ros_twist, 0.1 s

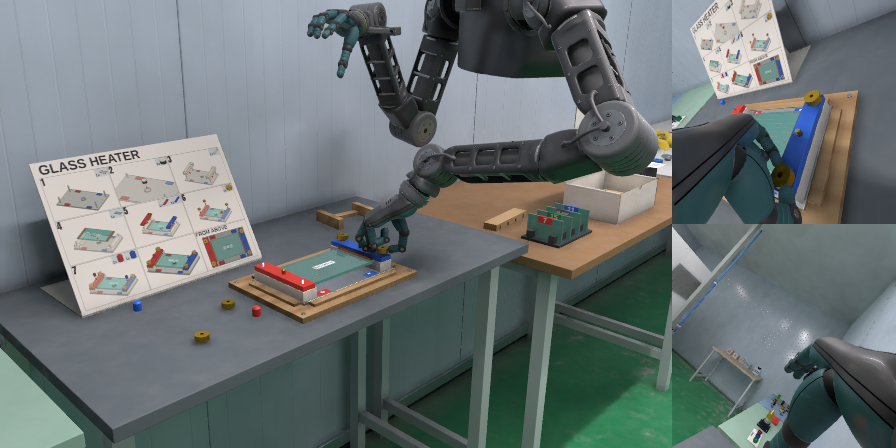R 419 42 449, 46 54 -70, 44 54 71, 96, tips 15 -12 123, 21 106 124, 4 106 125, -13 107 122. L 346 174 47, 0 0 -100, -96 26 0, 13, tips 18 -27 106, 18 -67 108, 6 -45 64, -11 -43 56. Base. Camera 746 1420 546, -22 -92 -31, -97 24 0

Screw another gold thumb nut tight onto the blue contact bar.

right_twist: {linear: {x: 0.000, y: 0.000, z: 0.000}, angular: {x: 0.00, y: 0.00, z: 0.00}}
right_gripper: {position: 0.096}
right_thumb: {thumb_x: 0.000, thumb_y: 0.000, thumb_z: 0.000}
right_index: {index_x: 0.000, index_y: 0.000, index_z: 0.000}
right_middle: {middle_x: 0.000, middle_y: 0.000, middle_z: 0.000}
right_ring: {ring_x: 0.000, ring_y: 0.000, ring_z: 0.000}
left_twist: {linear: {x: -0.004, y: -0.001, z: -0.002}, angular: {x: 0.03, y: -0.03, z: 2.11}}
left_gripper: {position: 0.014}
left_thumb: {thumb_x: 0.000, thumb_y: 0.000, thumb_z: 0.000}
left_index: {index_x: 0.000, index_y: 0.000, index_z: 0.000}
left_middle: {middle_x: 0.000, middle_y: 0.000, middle_z: 0.000}
left_ring: {ring_x: 0.000, ring_y: 0.000, ring_z: 0.000}
cmd_vel: {linear: {x: 0.000, y: 0.000}, angular: {z: 0.00}}
